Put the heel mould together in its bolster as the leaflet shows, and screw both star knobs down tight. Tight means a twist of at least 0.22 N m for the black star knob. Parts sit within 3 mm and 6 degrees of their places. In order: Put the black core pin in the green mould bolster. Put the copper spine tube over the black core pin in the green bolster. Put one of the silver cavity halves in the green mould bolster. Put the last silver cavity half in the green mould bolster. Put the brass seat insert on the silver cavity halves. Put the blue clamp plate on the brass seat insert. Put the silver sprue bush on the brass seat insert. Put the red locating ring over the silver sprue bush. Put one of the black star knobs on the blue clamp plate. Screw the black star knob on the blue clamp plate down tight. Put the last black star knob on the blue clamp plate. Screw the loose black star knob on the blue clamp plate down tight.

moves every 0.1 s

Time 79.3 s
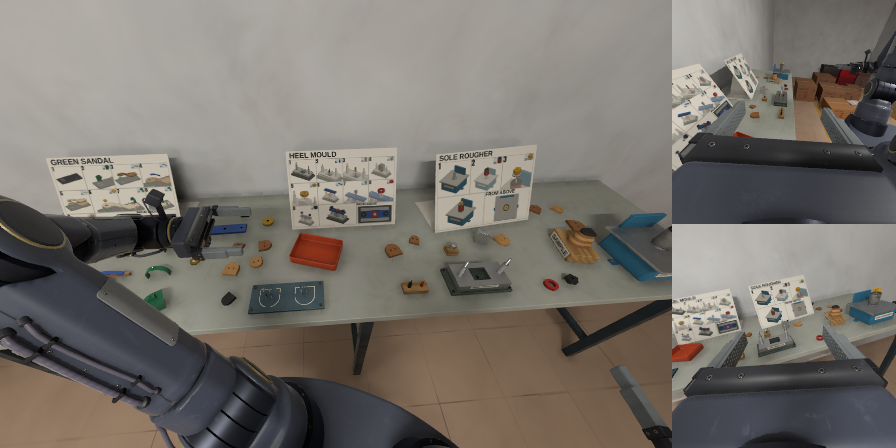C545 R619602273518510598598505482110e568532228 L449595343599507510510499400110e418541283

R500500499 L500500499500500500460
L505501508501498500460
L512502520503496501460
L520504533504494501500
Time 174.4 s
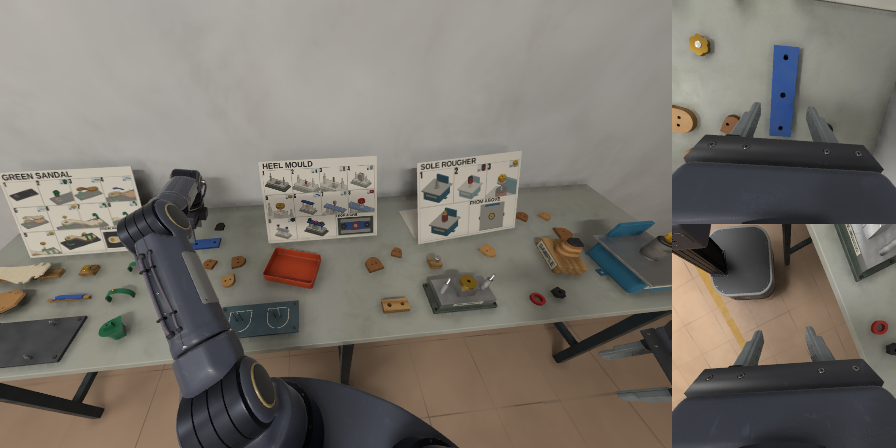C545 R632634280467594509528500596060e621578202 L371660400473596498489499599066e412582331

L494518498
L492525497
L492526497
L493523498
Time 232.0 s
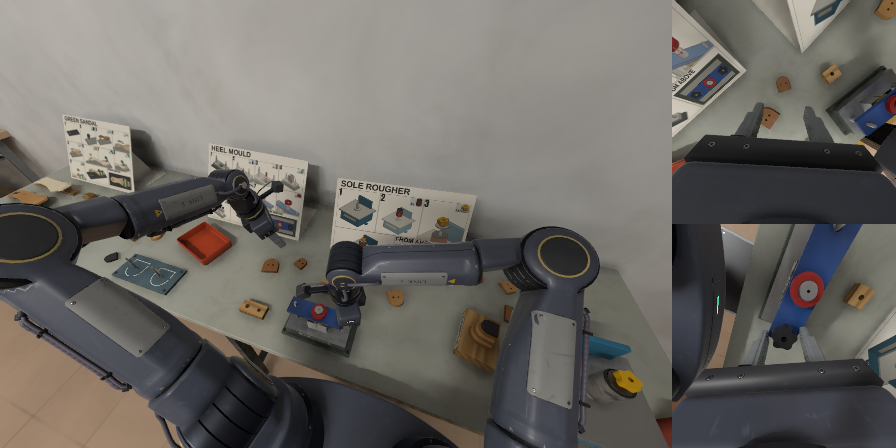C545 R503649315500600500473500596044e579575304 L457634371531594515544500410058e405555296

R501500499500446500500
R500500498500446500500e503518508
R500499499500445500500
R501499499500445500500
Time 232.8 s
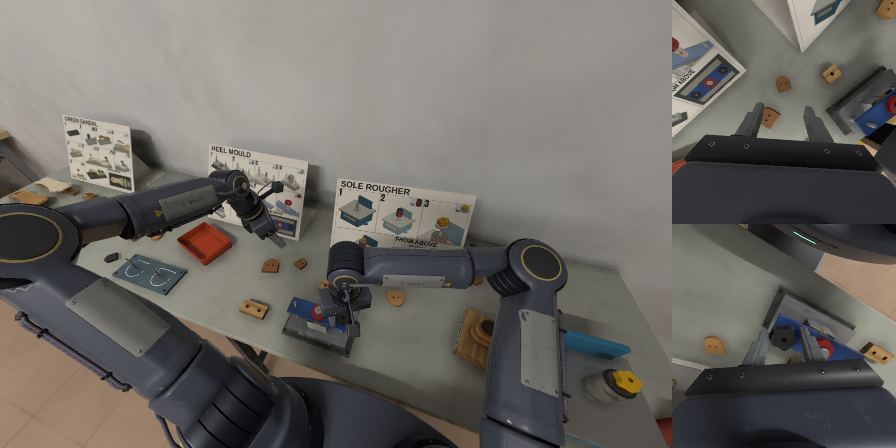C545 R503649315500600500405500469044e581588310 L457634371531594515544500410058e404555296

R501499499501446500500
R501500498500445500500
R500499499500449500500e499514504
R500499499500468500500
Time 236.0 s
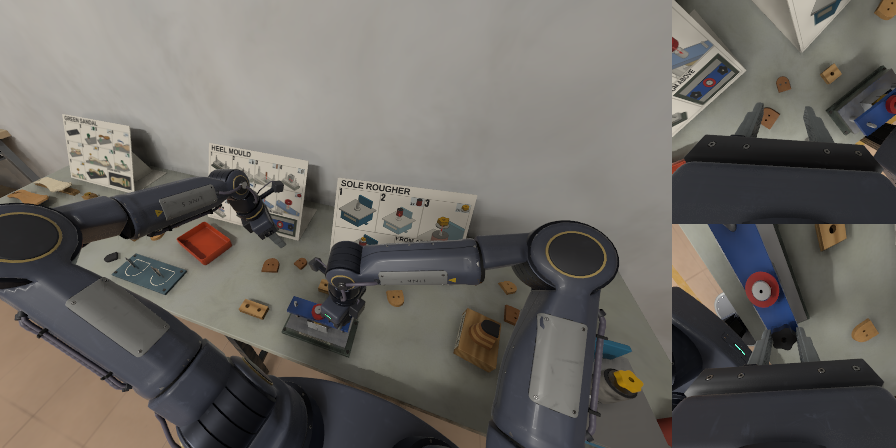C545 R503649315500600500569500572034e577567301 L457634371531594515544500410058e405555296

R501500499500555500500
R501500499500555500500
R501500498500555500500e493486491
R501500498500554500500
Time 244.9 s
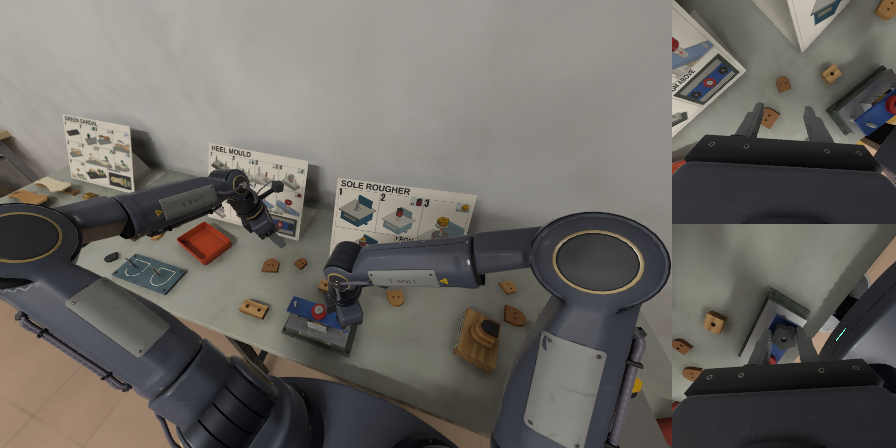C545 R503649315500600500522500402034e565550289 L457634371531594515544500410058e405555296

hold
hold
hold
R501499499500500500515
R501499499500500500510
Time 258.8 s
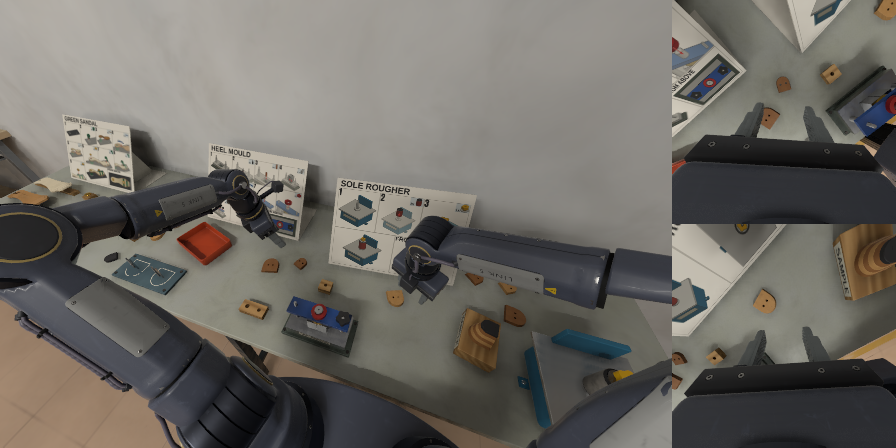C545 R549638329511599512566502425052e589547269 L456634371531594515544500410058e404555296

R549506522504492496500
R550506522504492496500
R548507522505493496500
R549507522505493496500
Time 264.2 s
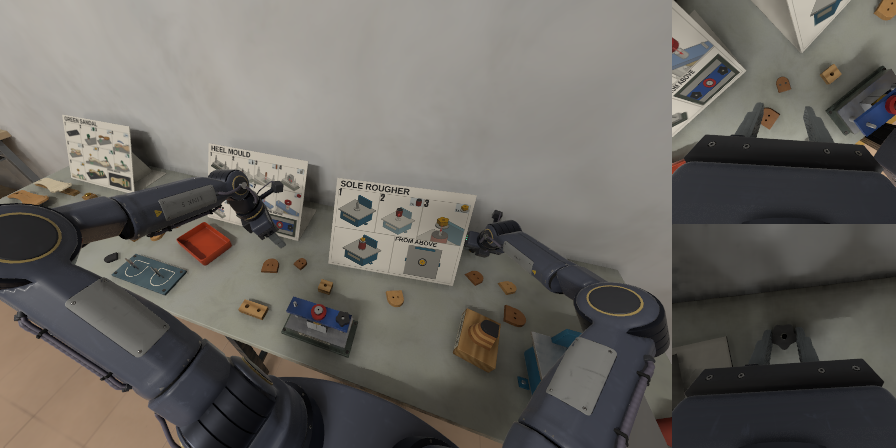C545 R625674391517587547594500465033e612595290 L456634371531594515544500410058e404555295

R500486499
R499471497
R497461490500497500500
R494459481500493500500
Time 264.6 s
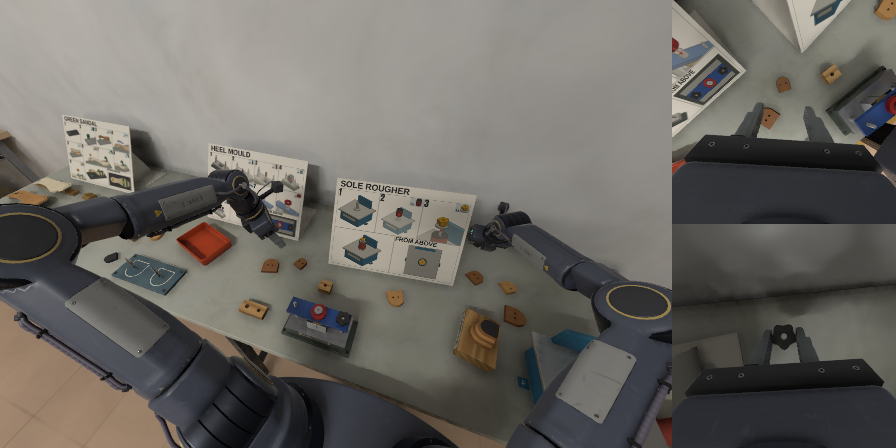C545 R625662389516587547595500468033e613589287 L456634371531594515544500410058e404555295

R491462469500489500500
R487467460500486500500
R482471458500484501500
R477474461500483501500
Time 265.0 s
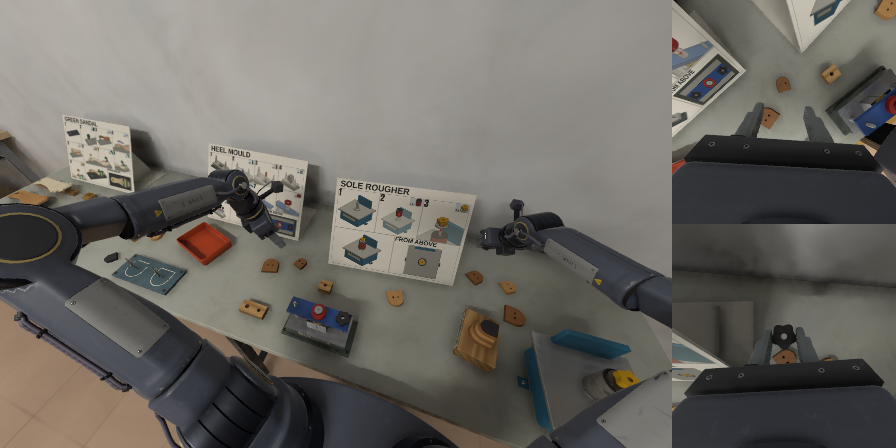C545 R619649375508586550599500484033e618576271 L456634371531594515544500410058e404555296

R470476466500483500500
R463479472499483500500
R455482477499483501500
R450484481500483501500
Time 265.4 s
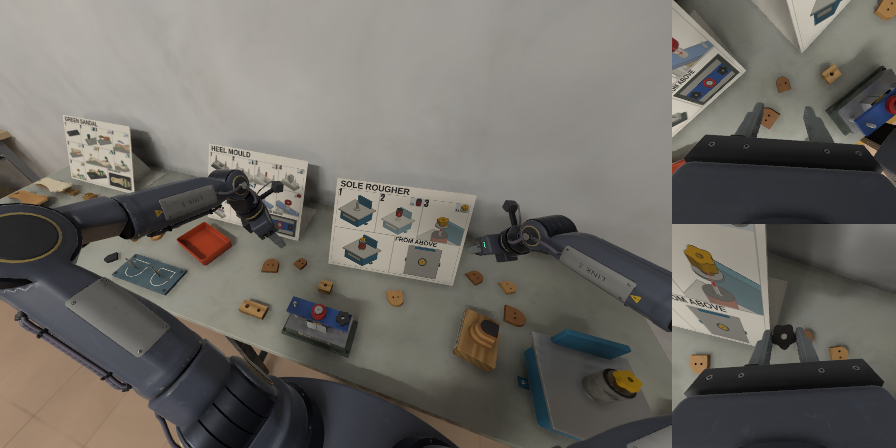C545 R602640362494586550599500512033e618568259 L456634371531594515544500410058e404555296

R447485483500484500500
R445485483500483500500
R444485483500483501500
R447486483500484501500
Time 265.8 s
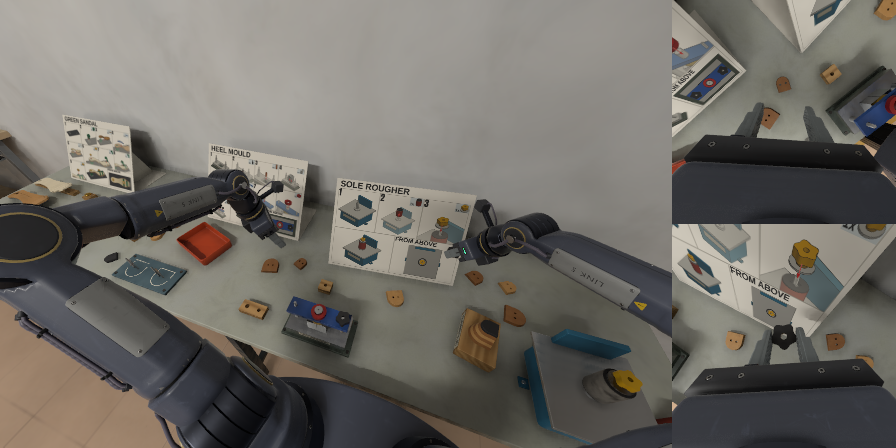C545 R579634355482586547594500535033e616563257 L456634371531594515544500410058e404555296

R448486483500484500500
R446485483500483500500
R446485483500483500500
R446487483500484501500
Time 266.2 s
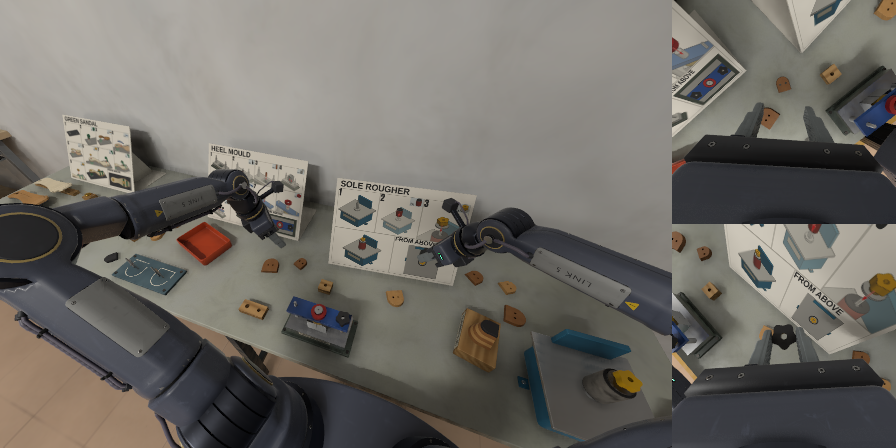C545 R556628349472586542582499557033e613561258 L456634371531594515544500410058e404555296

R448489483500484501500
R447491483500484500500
R446493483500484500500
R446496483500484500500
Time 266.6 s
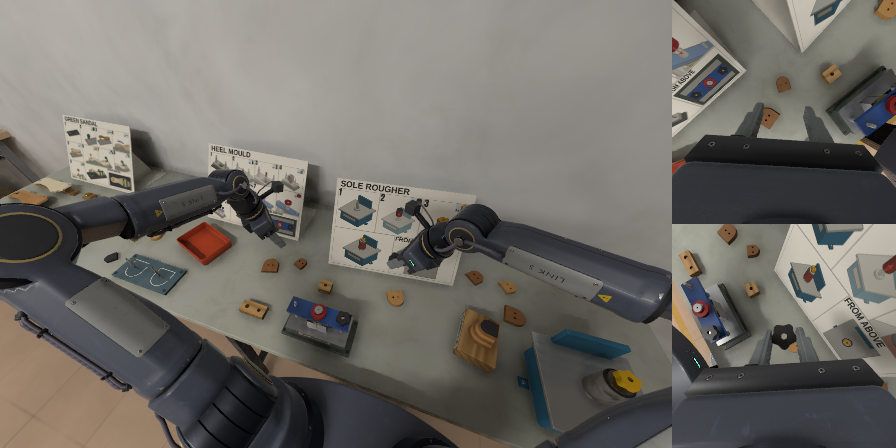C545 R533625342463587534567500575033e609561266 L456634371531594515544500410058e404555296

R446498484500483501500
R448500485500484501500
R446503484500483500500
R447505484500484500500
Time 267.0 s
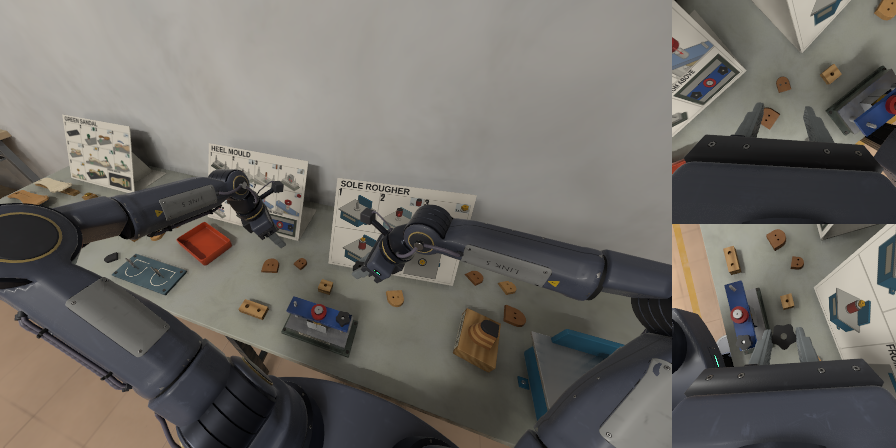C545 R512625337456587525549500587033e602563279 L456634371531594515544500410058e404555296

R447506484500484500500
R447507484500484500500
R446507484500484501500
R448507485500484501500
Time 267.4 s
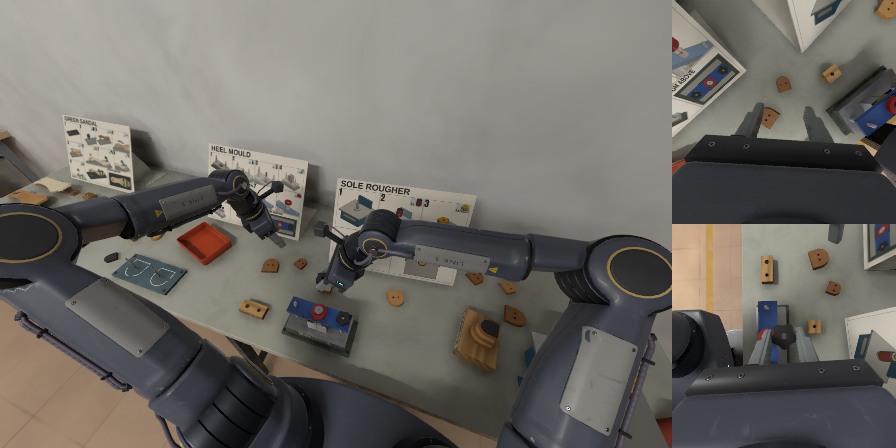C545 R487629330451587512524500597033e590567294 L457634371531594515544500410058e404555296

R450509485501484501500
R455512486501486500500
R472517491500492500500
R489520495
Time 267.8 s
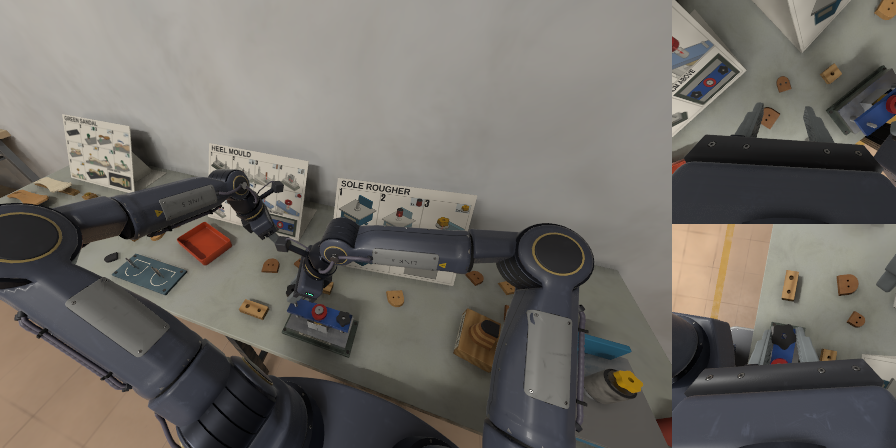C545 R471635326450587504508500600033e576573304 L457634371531594515544500410058e405555296

R500513498
R502504499501500501500
hold
hold
hold
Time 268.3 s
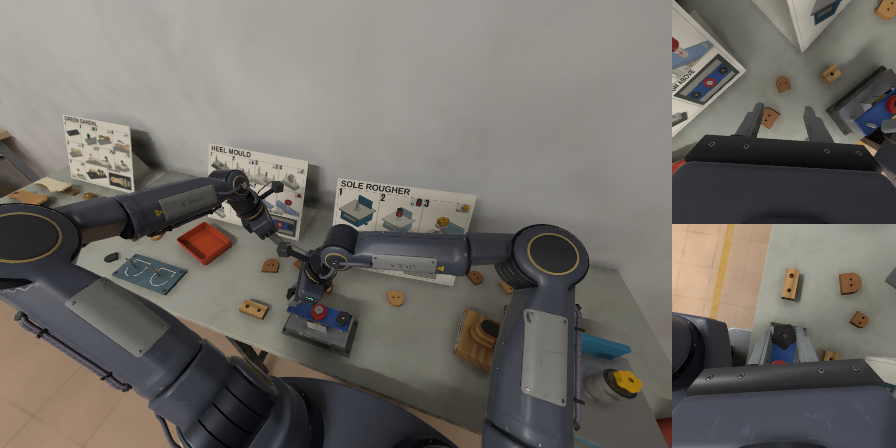C545 R471638326450586504508500600033e576574305 L457634371531594515544500410058e405555296

hold
hold
R501499498
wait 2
R501499499
hold
R501501499500500501500
R500505499500500502500
R500509499500500503500
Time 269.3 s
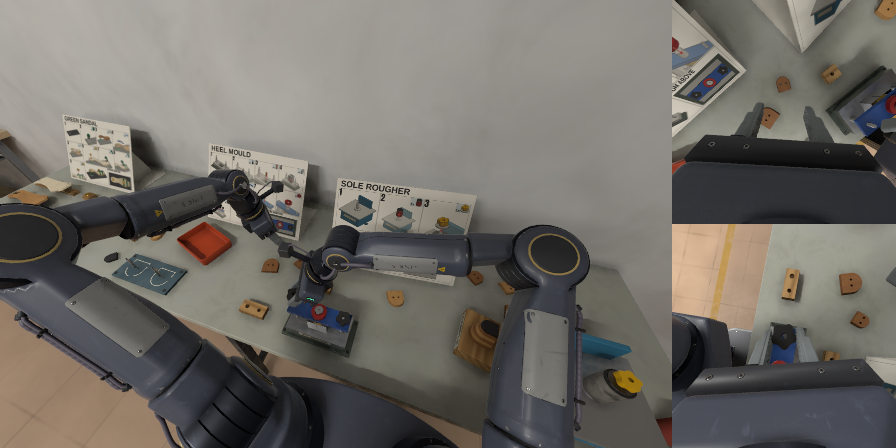C545 R471639326449586504508500600033e576575305 L457634371531594515544500410058e405555296

R500510499500500504500
R500509500500500505500
R500509500500500504500
R501509499500500503500
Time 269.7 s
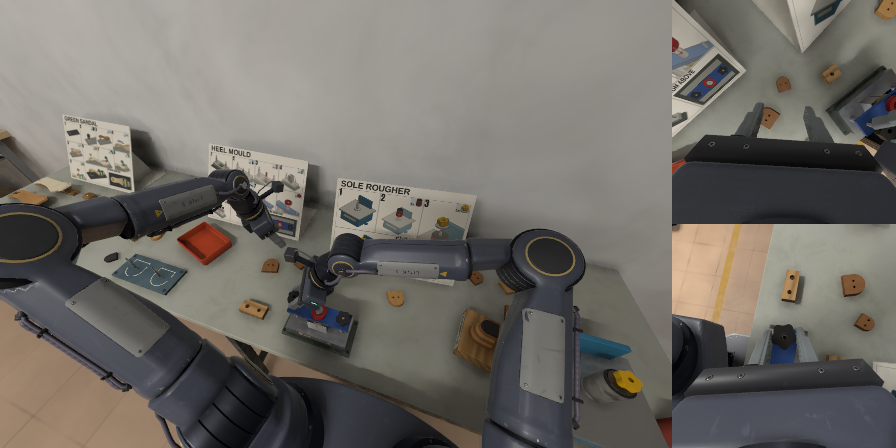C545 R471643326444582504508500600033e579579307 L457634371531594515544500410058e404555296

R501508499
R500506499
hold
hold
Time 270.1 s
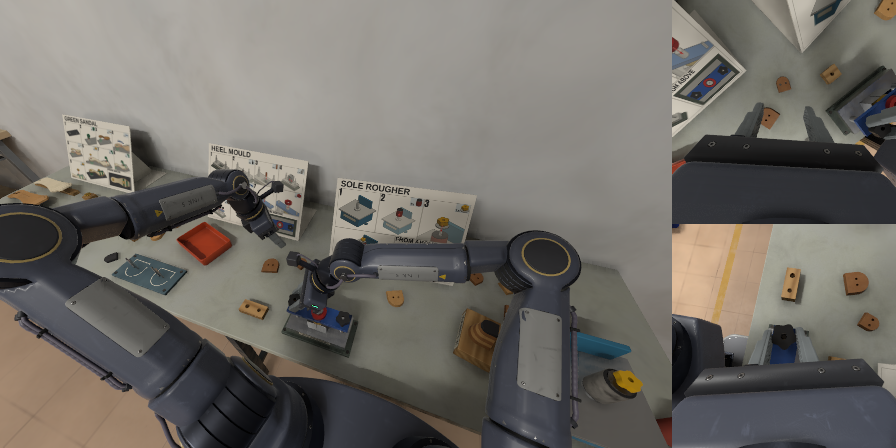C545 R471646326443582504507500600033e579580307 L457634371531594515544500410058e404555296

hold
R501503499
R501507499
R500506499
R500502499
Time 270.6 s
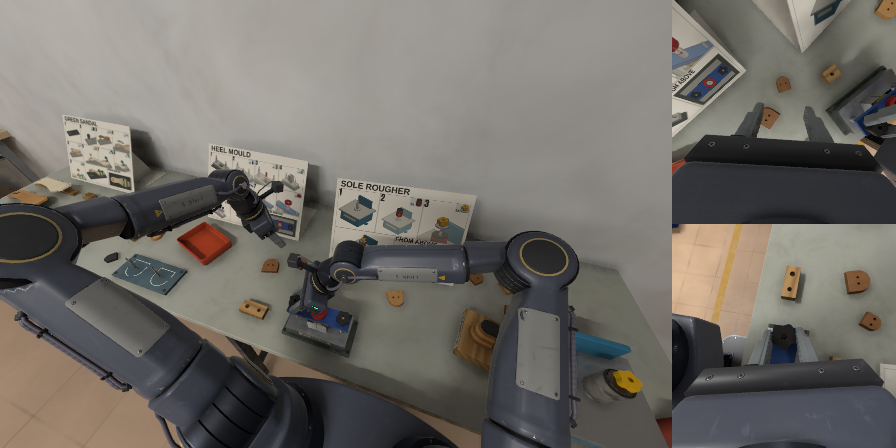C545 R471647326442582504508500600033e579581308 L457634371531594515544500410058e404555296

hold
hold
R500502499500500500515
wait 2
R500501499
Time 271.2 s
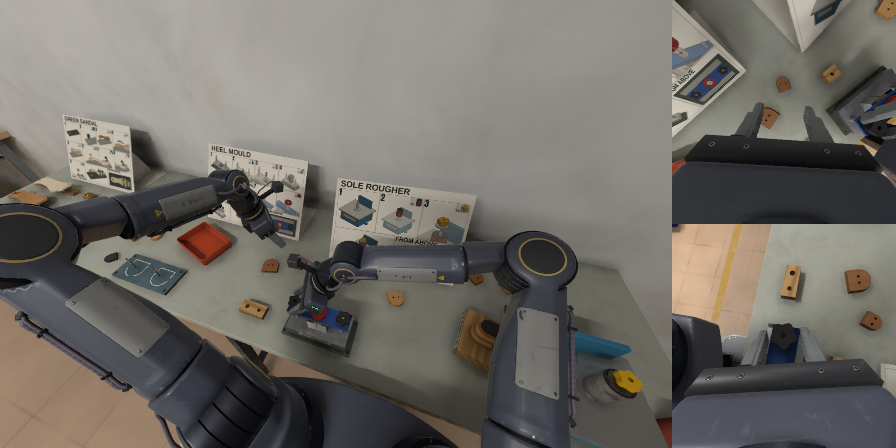C545 R471648326443582504508501600048e579581308 L457634371531594515544500410058e404555296

hold
hold
R501499499500500498500
R501499499500500493500
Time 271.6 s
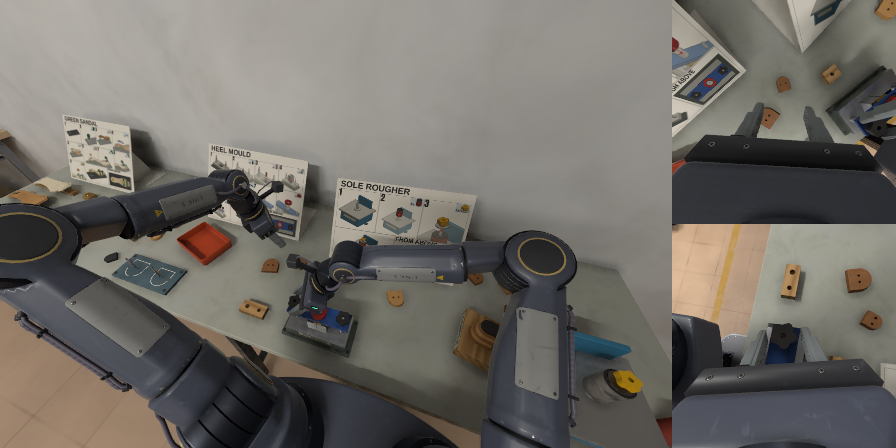C545 R471648326444583504508501600048e578581308 L457634371531594515544500410058e404555296

R501499499499500489500
R501499499499500486500
R501500499499500484500
R501499499500500484500
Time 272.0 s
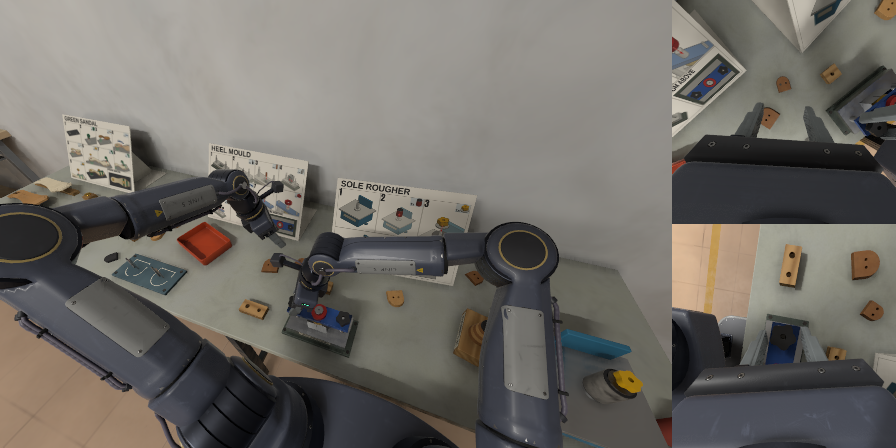C545 R471648326463593502507501600048e569576308 L457634371531594515544500410058e405555296

R502498498499500484500
R502498499499500484500
R502498499500500484500
R502498499500500484500
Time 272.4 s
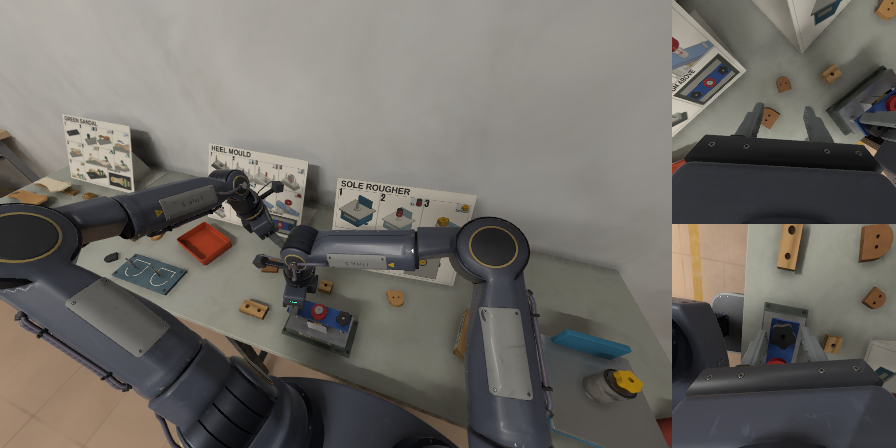C545 R472648326483599501508500600048e556572308 L457634371531594515544500410058e405555296

R501499498499500486500
R501501498499500489500
R501501499500500493500
R501500499
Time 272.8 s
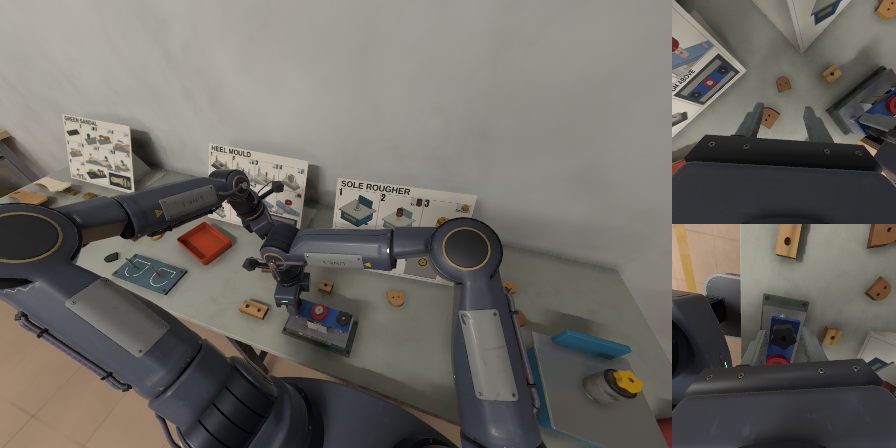C545 R472648326500600500508500600048e546572307 L457634371531594515544500410058e405555296

hold
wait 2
R501499499500500500460
R501499499500500500460
R500499499500500500460
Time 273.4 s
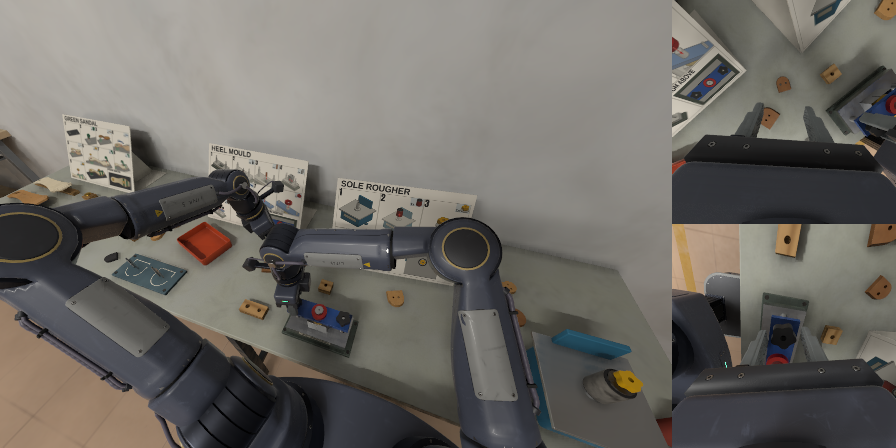C545 R472648326500600500508500600046e546572307 L457634371531594515544500410058e405555296

hold
R501499498500500500462
hold
R501500499501512500500
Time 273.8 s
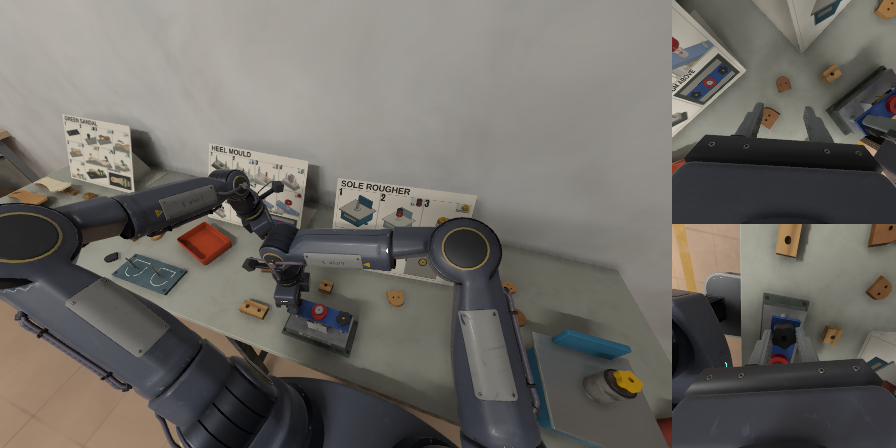C545 R472648326500600499509501600033e546572307 L457634371531594515544500410058e405555296

R501500499501532500500
R501500499500547500500
R501500500501552500500
R501500500501552500500
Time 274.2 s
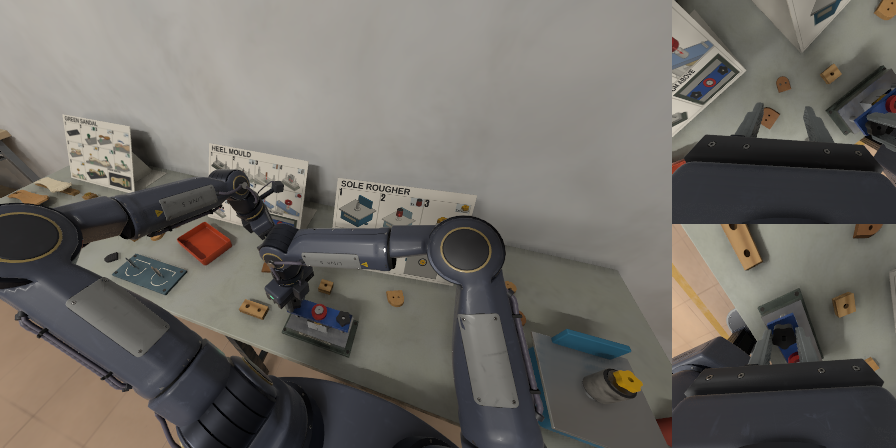C545 R472648326500600500570500572033e544568305 L457634371531594515544500410058e405555296

R501500500501553500500
R501500500501552500500
R501500500500553500500
R501500500500552499500
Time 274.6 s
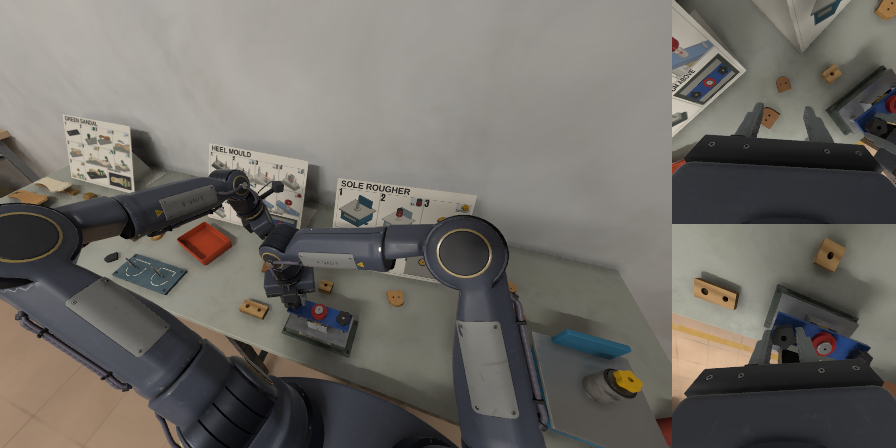C545 R472648326500600500600500503033e542563301 L457634371531594515544500410058e405555296

R502500500500552499500
R502500500500552500500
R502500500500552499500
R502500500500552499500
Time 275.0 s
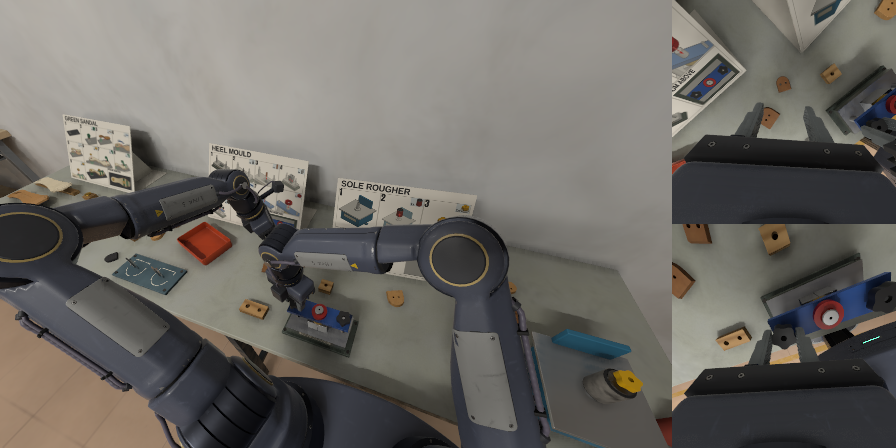C545 R472648326499600500573500432033e538559297 L457634371531594515544500410058e405555296

R502500500500553499500e494496495
R502500500500552499500
R503500500500552499500
R503500500500541499500
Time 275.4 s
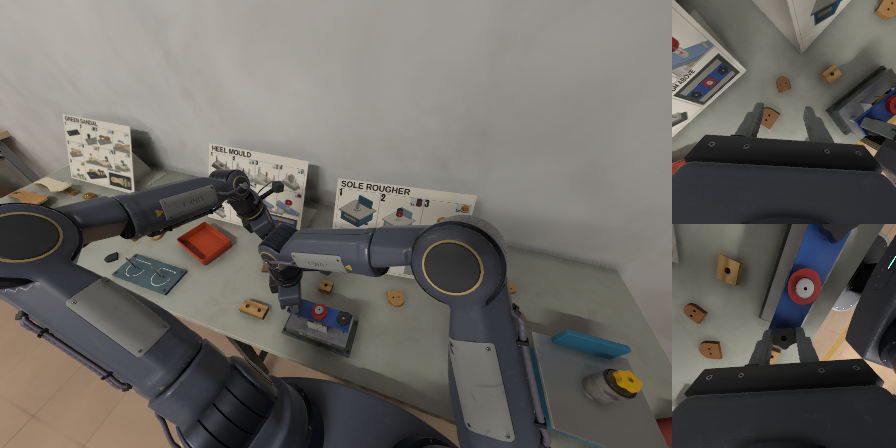C545 R472648326500600500507500400033e535556293 L457634371531594515544500410058e405555296

R503500500500520499500
hold
hold
R503500499500499499514
R503500499500499499511
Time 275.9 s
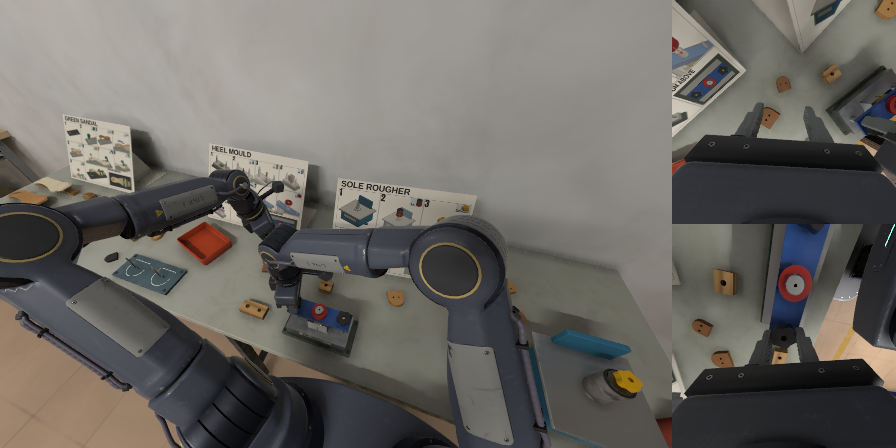C545 R472648326500600500496500400033e534555292 L457634371531594515544500410058e405555296

hold
hold
R501499499500496500500
R500499499500477500500
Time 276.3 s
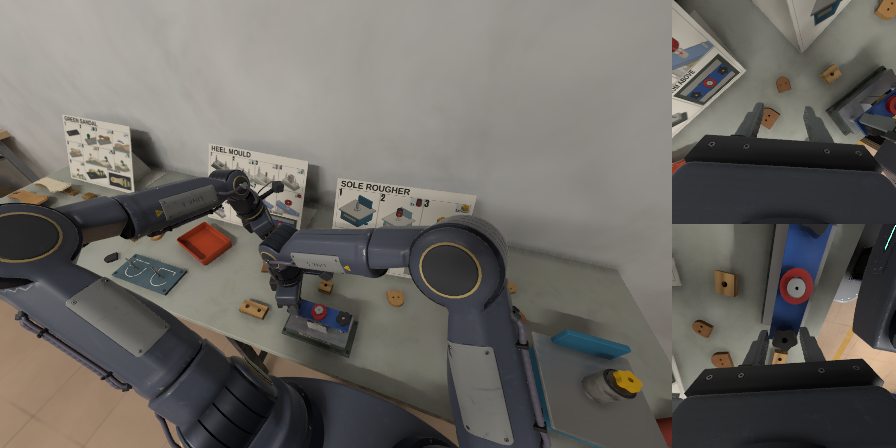C545 R472648326500600500499500400044e534555292 L457634371531594515544500410058e405555296

R500499499500457500500
R500499499500448500500
R500499499500446500500
R501500498500445500500
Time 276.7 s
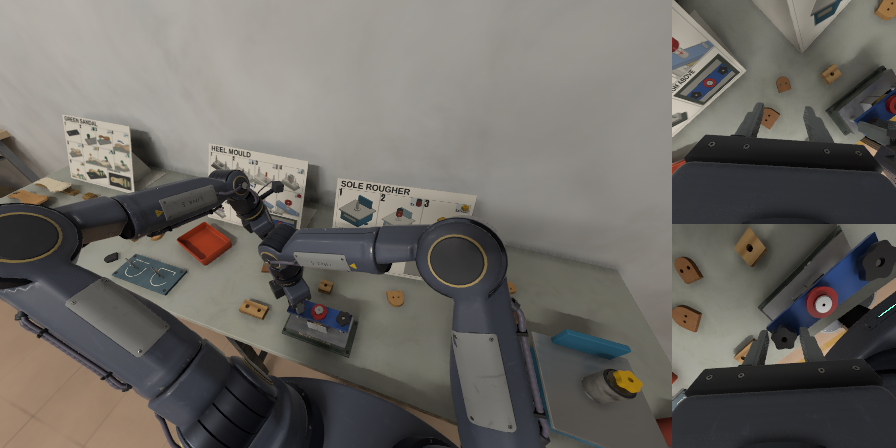C545 R472648326500600500563500423044e538559297 L457634371531594515544500410058e405555296

R501500499500445500500
R501500499500445500500
R500499499500446500500
R500499498500446500500
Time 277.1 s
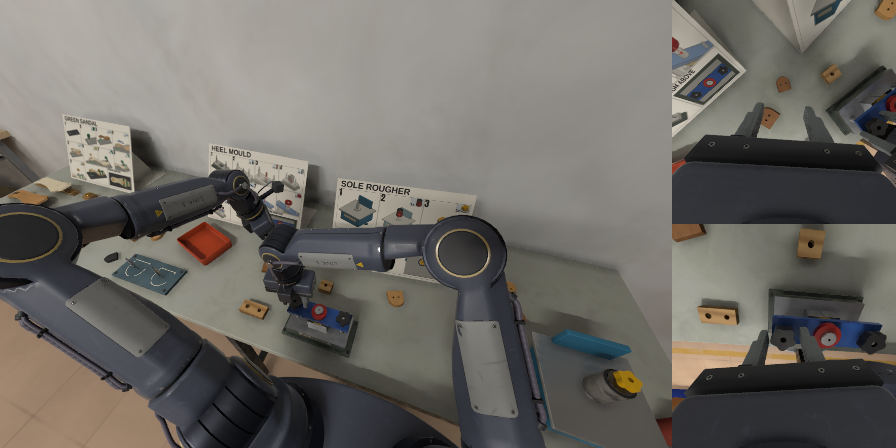C545 R472648326500600500600500493044e542564302 L457634371531594515544500410058e405555296

R501500498500446500500
R501500499500446501500
R501499499500446500500
R501499499500446500500
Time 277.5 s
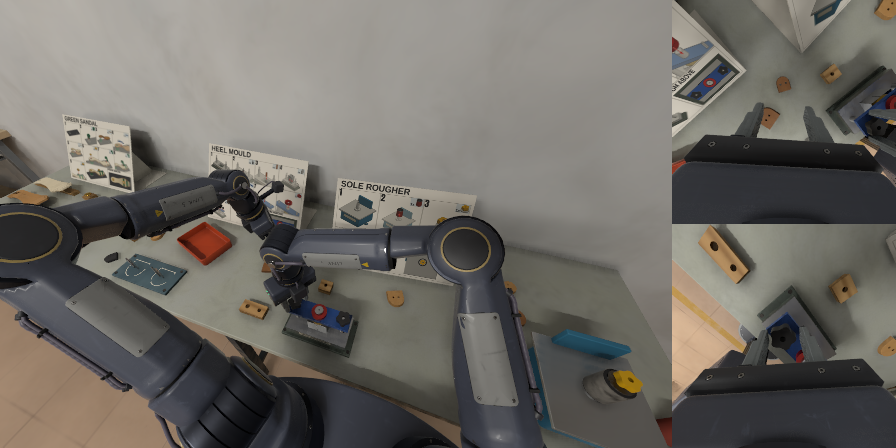C545 R472648326500600500574500567044e545569306 L457634371531594515544500410058e405555296

R500500498500446500500
R500500499500446500500
R500499499500445500500
R501499499500445500500
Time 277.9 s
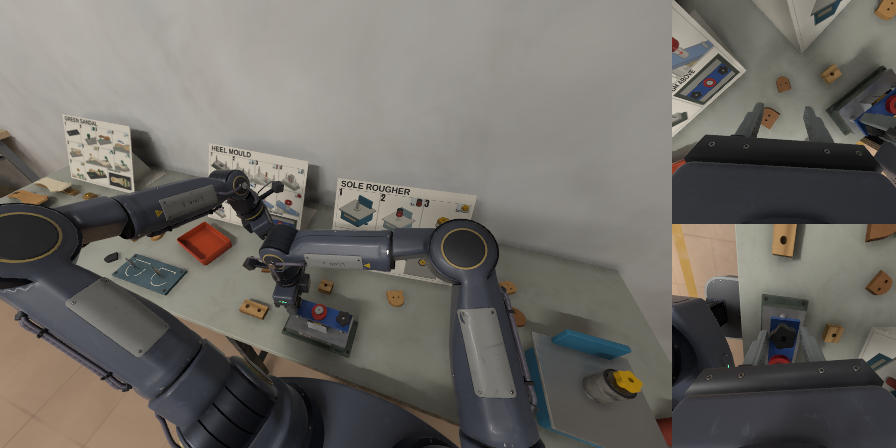C545 R472648326500600500502500600044e547575309 L457634371531594515544500410058e405555296

R501499499500446500500
R501500498500445500500
R501500499500446500500
R500500498500445500500
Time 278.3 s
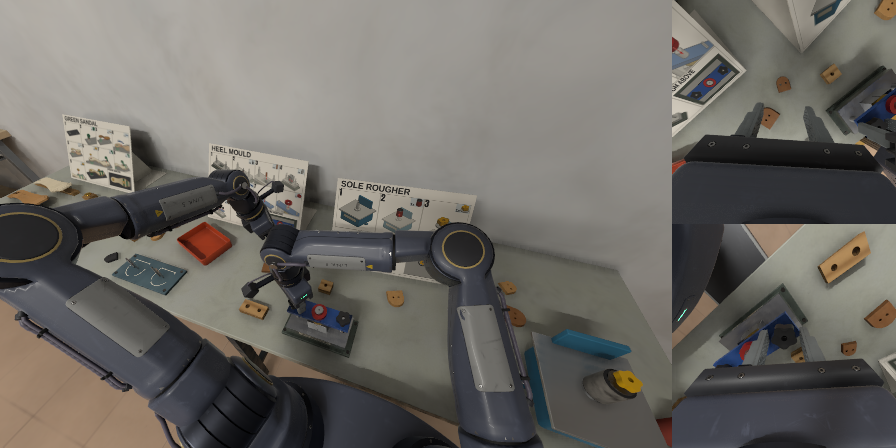C545 R472648326500600500429500570044e548580312 L457634371531594515544500410058e405555296

R500499499500446500500
R501499499500445500500
R501499499500445500500
R500500498500446500500
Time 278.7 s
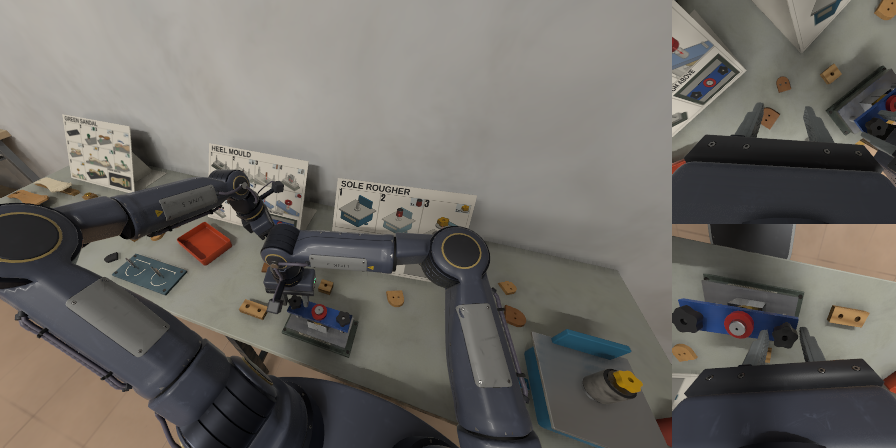C545 R472648326500600500400500498044e549584313 L457634371531594515544500410058e405555296

R501500499500446500500e500514505
R501499499500446500500
R501499499500449500500
R500499499501467500500
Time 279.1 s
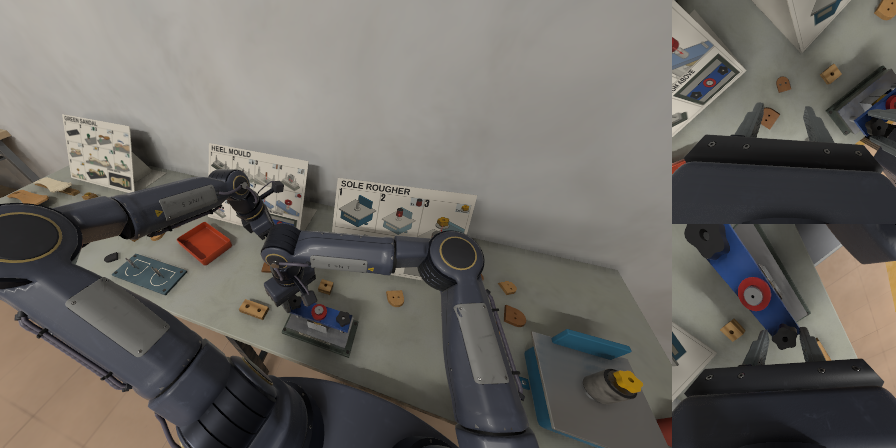C545 R472648326500600500431499427044e550589315 L457634371531594515544500410058e405555295

hold
R500500498500498500500
hold
R501499499
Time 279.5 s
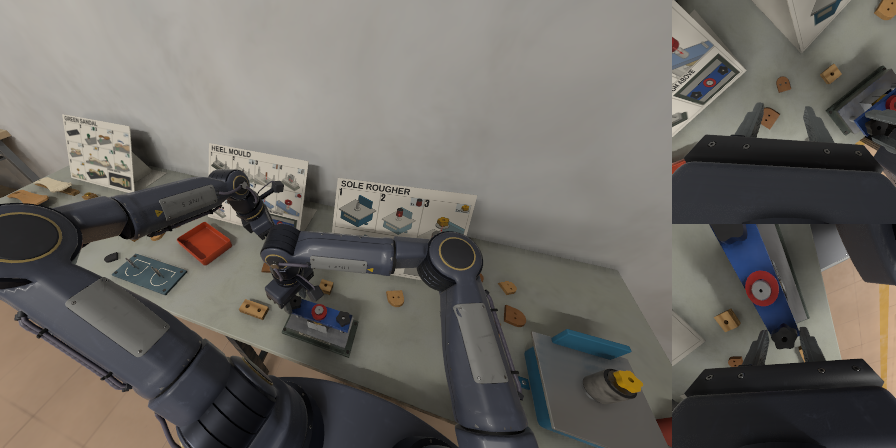C545 R472648326500600500439500421044e550589315 L457634371531594515544500410058e405555296

R501499499500501500460
R501499499500500500460
R501499499500500500460
hold
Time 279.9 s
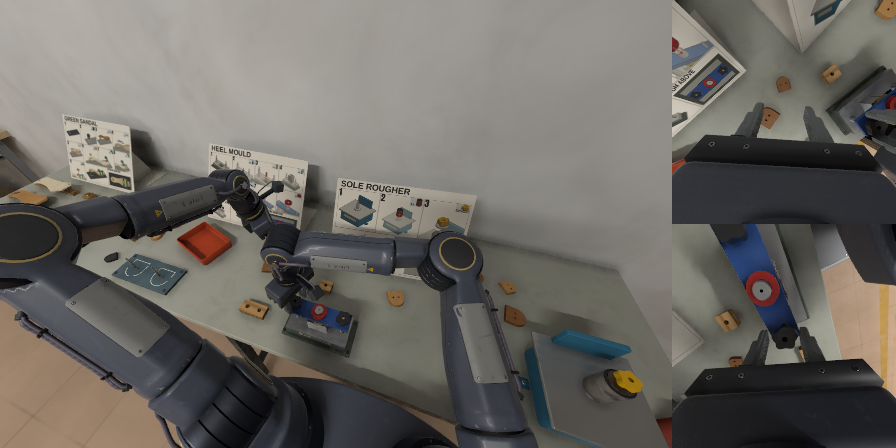C545 R472648326500600500439499421043e550589315 L457634371531594515544500410058e405555296

hold
R501499500501500500467
R501499500501504500500
R501500500501522499500
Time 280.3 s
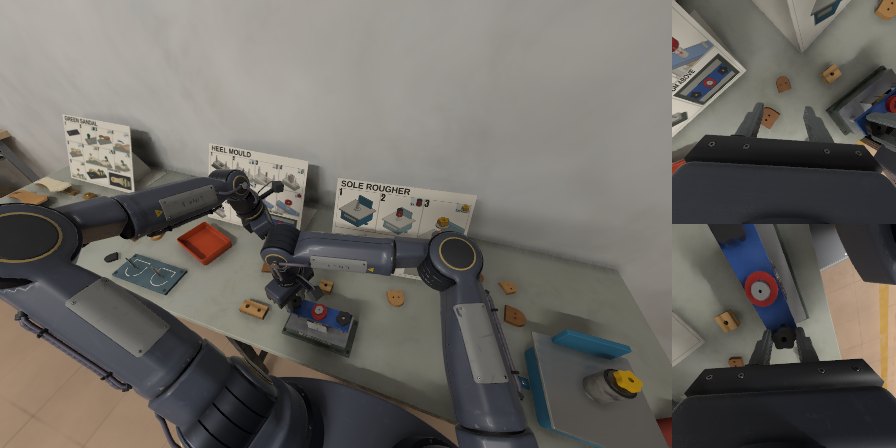C545 R472648326500600499437499422033e550589315 L457634371531594515544500410058e405555296

R501500500501542499500
R501500500501552500500
R501500500501555500500e499492497
R501500500500555499500
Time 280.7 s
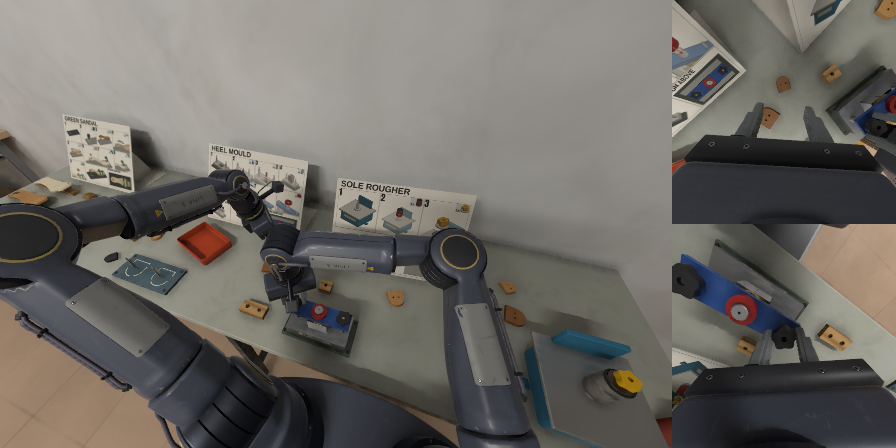C545 R472648326499600500402499479033e549586314 L457634371531594515544500410058e405555296

R502500500500555499500
R502500500500554499500
R502500500500554499500
R502500500500554499500
